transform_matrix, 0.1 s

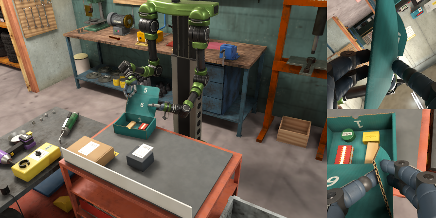R 479 -115 1017, 63 27 -72, 35 -94 -5, 0, tips 0 -6 143, 12 6 145, -12 13 148. L 437 56 970, 20 -98 -10, 76 9 64, 25, tips 0 22 145, 12 -20 146, -12 -20 146. Base. Camera 1722 1178 1968, -67 -53 -52, -60 80 -4
right matrix: 0.691 0.350 0.632 0.479 0.224 -0.935 0.274 -0.115 0.687 -0.048 -0.725 1.017; gripper: 0.000; thumb: 0.000 -0.006 0.143; index: 0.012 0.006 0.145; middle: -0.012 0.013 0.148
left matrix: 0.613 0.764 0.201 0.437 0.201 0.095 -0.975 0.056 -0.764 0.638 -0.095 0.970; gripper: 0.025; thumb: 0.000 0.022 0.145; index: 0.012 -0.020 0.146; middle: -0.012 -0.020 0.146
base: 0.000 0.000 0.000

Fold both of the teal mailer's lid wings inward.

right matrix: 0.692 0.352 0.630 0.479 0.224 -0.935 0.276 -0.114 0.686 -0.050 -0.725 1.016; thumb: 0.000 0.013 0.131; index: 0.012 -0.009 0.139; middle: -0.012 -0.004 0.142
left matrix: 0.605 0.784 0.138 0.435 0.199 0.018 -0.980 0.054 -0.771 0.620 -0.145 0.968; gripper: 0.019; thumb: 0.000 0.017 0.144; index: 0.012 -0.019 0.146; middle: -0.012 -0.019 0.146
